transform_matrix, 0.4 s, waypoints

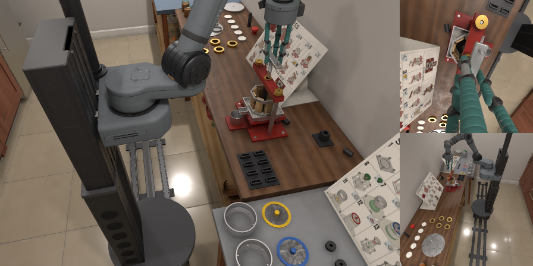R 553 134 1098, 3 -3 -100, -50 -86 1, 36. Base. Camera 108 -682 1648, 15 68 -72, 98 -22 -1
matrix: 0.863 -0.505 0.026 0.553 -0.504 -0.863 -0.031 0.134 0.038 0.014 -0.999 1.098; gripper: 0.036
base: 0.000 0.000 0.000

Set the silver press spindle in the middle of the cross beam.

matrix: 0.863 -0.504 0.025 0.552 -0.503 -0.864 -0.031 0.135 0.037 0.014 -0.999 1.090; gripper: 0.030
